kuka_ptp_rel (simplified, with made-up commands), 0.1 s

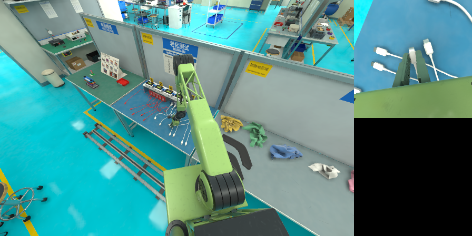R joints -1 74 112 -79 -27 -14, 731 123 18, -2 44 -90, 100 5 0, 15. Torso joints 973. Base. Head -10 52. Camera 14 181 1088, 61 -11 -79, -17 -99 0

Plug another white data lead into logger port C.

PTP_REL {A1 0.33, A2 -0.80, A3 0.32, A4 0.06, A5 -1.22, A6 1.60}
GRIP(0.0)
